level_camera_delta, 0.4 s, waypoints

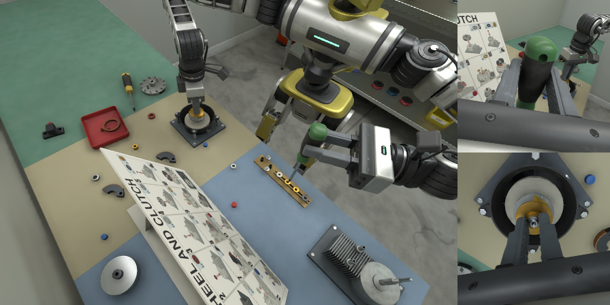R -79 506 506, 0 100 0, 20 0 -98, 14. L 165 313 236, -94 6 33, 33 0 94, 31. Base. Camera 594, 4 83 56, 100 -5 0

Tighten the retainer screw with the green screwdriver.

R500500500500544500496 L500500500500501500469 B500500500
